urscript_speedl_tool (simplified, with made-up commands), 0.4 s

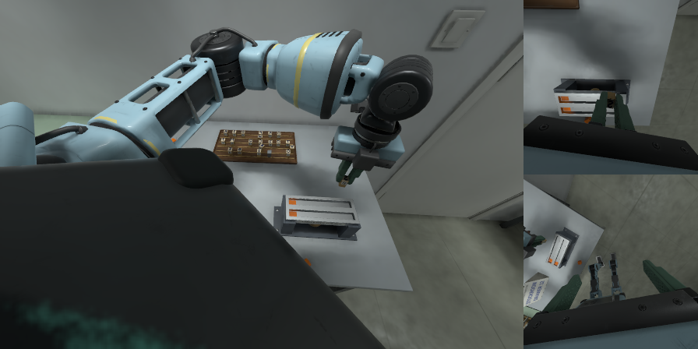R 314 82 -16, 0 100 0, 65 0 -76, 110. L 198 326 254, 0 100 0, 96 0 -27, 14. Base. Head 50 51. Camera 476, 0 78 63, 100 0 0

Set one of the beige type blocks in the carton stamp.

right: speedl(in_tool([0.000, 0.000, 0.000, 0.00, 0.00, 0.00]), a=5)
right: rq_move(0)
left: speedl(in_tool([-0.068, 0.057, 0.023, 0.00, 0.00, -0.40]), a=5)
left: rq_move(255)
set_base([0.000, 0.000, 0.000])
set_head([0.00, 0.00])
